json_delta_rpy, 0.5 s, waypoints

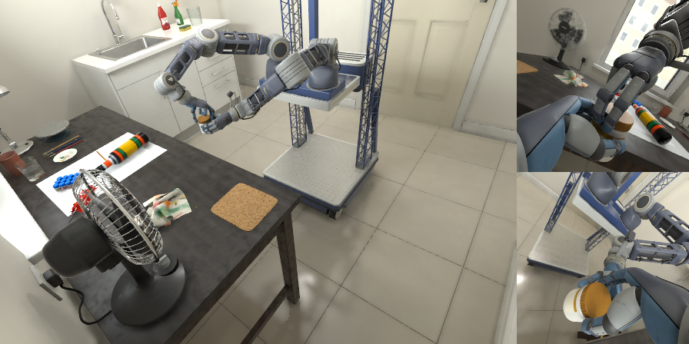R 730 -160 876, 1 -1 -100, -80 60 -2, 55, tips 8 6 104, 21 74 106, 5 74 105, -8 37 46. L 725 -158 847, 44 -87 -21, -89 -45 0, 50, tips 16 -10 104, 17 -73 105, 3 -73 105, -11 -72 102. Camera 1367 811 1457, -53 -56 -64, -64 76 -14

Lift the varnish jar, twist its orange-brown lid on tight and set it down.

{"right": {"position": {"x": -3.1, "y": -8.6, "z": 46.3}, "rotation": {"roll": 0.0, "pitch": 0.1, "yaw": 1.0}, "grip": 1.00, "thumb": {"thumb_x": 4.3, "thumb_y": -13.7, "thumb_z": -0.3}, "index": {"index_x": -0.9, "index_y": 11.8, "index_z": -0.6}, "middle": {"middle_x": 0.1, "middle_y": 11.1, "middle_z": 0.4}, "ring": {"ring_x": 0.0, "ring_y": -1.9, "ring_z": 6.9}}, "left": {"position": {"x": 9.8, "y": 2.2, "z": 0.9}, "rotation": {"roll": 0.1, "pitch": 0.1, "yaw": 1.1}, "grip": 0.44, "thumb": {"thumb_x": 3.5, "thumb_y": -43.4, "thumb_z": -17.1}, "index": {"index_x": 0.3, "index_y": 26.9, "index_z": -4.0}, "middle": {"middle_x": 1.0, "middle_y": 14.0, "middle_z": -3.0}, "ring": {"ring_x": 1.0, "ring_y": 7.0, "ring_z": 0.0}}}
